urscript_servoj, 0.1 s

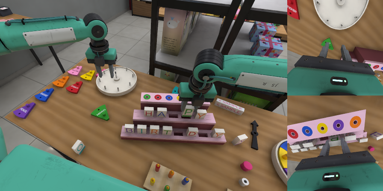R joints 96 27 -96 113 -91 84 -108, 497 -43 954, 7 1 -100, 25 -97 1, 37. L joints 106 60 -105 108 96 -87 61, 550 338 985, 0 2 -100, 25 -97 -1, 42. Torso joints 600. Base. Camera 131 26 1390, 64 21 -74, 31 -95 0
servoj([1.6739, 0.4678, -1.6763, 1.9808, -1.5820, 1.4647, -1.8839]) # right
rq_move(170) # right
servoj([1.8491, 1.0555, -1.8291, 1.8905, 1.6823, -1.5243, 1.0695]) # left
rq_move(158) # left
set_torso([0.600])
set_base([0.000, 0.000, 0.0000])

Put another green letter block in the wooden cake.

servoj([1.6697, 0.4659, -1.6793, 1.9796, -1.5873, 1.4617, -1.8829]) # right
rq_move(191) # right
set_base([0.000, 0.000, 0.0003])
